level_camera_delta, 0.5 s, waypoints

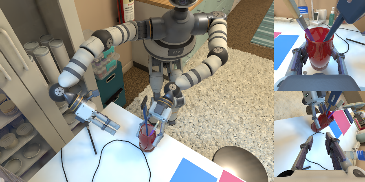R -112 604 374, 76 60 -23, 21 -57 -79, 38. L 22 661 350, -49 37 -79, -85 0 52, 65. Camera 734, -2 74 68, 100 3 0

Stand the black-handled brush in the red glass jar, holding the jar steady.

R455519515471456546500 L500500500500500500491
